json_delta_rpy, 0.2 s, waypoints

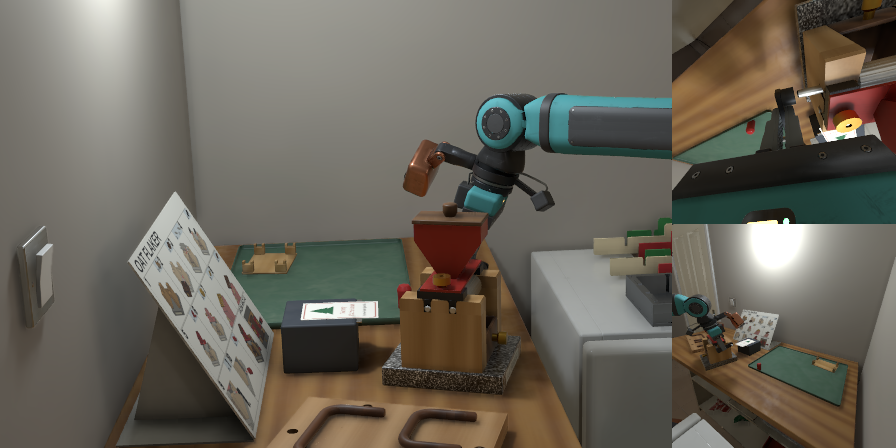R 444 -261 130, 30 -9 -95, 28 96 0, 5. Base. Camera 557 1390 616, 5 -97 -25, -100 -4 -5

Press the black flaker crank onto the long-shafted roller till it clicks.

{"arm": {"position": {"x": 1.6, "y": 7.9, "z": 0.1}, "rotation": {"roll": -0.2, "pitch": -0.3, "yaw": -0.3}, "grip": 0.00}, "base": {"forward": 0.1, "left": 0.0, "turn_left": 0.0}}
